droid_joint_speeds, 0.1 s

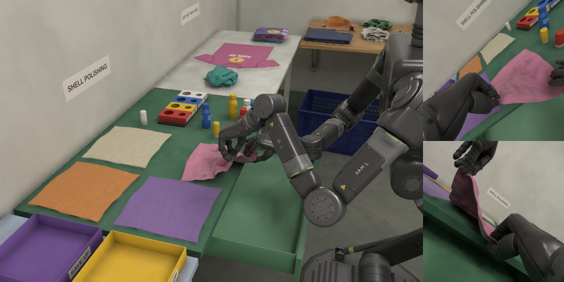R joints 26 17 -71 102 -53 -69 84, 478 7 790, 71 3 -71, 71 3 71, 0, tips 15 37 122, 20 49 125, 3 51 126, -12 52 121, -28 90 109. L joints 35 22 -25 117 20 -97 28, 496 159 892, 5 -1 -100, -99 10 -5, 0, tips 15 -41 124, 22 -52 126, 2 -47 124, -13 -47 122, -28 -49 109. Torso joints 269. Base. Camera 227 1194 1553, 27 -82 -50, -95 -30 -1

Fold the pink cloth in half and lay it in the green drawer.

[0.00, 0.00, 0.00, 0.00, 0.00, 0.00, 0.00, 1.00, -0.006, 0.002, 0.010, 0.000, 0.000, 0.000, 0.000, 0.000, 0.000, 0.000, 0.000, 0.000, 0.000, 0.000, 0.000, 0.00, 0.00, 0.00, 0.00, 0.00, 0.00, 0.00, 1.00, 0.000, 0.000, 0.000, 0.000, 0.000, 0.000, 0.000, 0.000, 0.000, 0.000, 0.000, 0.000, 0.000, 0.000, 0.000, 0.000, 0.000, 0.000, 0.00]
